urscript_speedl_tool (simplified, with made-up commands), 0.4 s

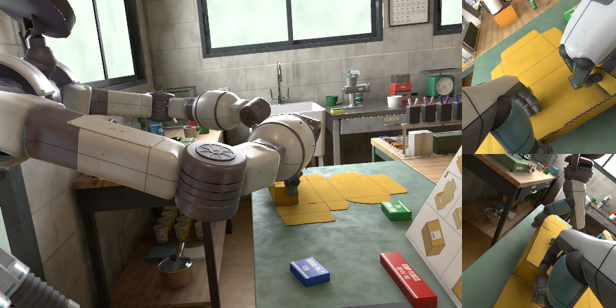R 147 425 1190, 0 100 1, -3 -1 100, 0, tips 25 47 133, 28 65 135, 8 55 79. L 122 427 1342, -25 97 -1, -97 -25 -3, 67, tips 21 -14 153, 30 -100 154, 6 -102 154. Base. Camera 1280, -2 23 97, 100 9 0

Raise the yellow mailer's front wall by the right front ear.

right: speedl(in_tool([-0.004, 0.001, -0.008, -0.01, 0.00, 0.00]), a=5)
right: rq_move(255)
right: set_thumb([0.000, 0.000, 0.000])
right: set_index([0.000, 0.000, 0.000])
right: set_middle([0.000, 0.000, 0.000])
left: speedl(in_tool([0.000, 0.000, 0.000, 0.00, 0.00, 0.00]), a=5)
left: rq_move(66)
left: set_thumb([0.000, 0.003, 0.001])
left: set_index([0.001, -0.005, -0.002])
left: set_middle([0.000, -0.003, -0.001])
set_base([0.000, 0.000, 0.000])
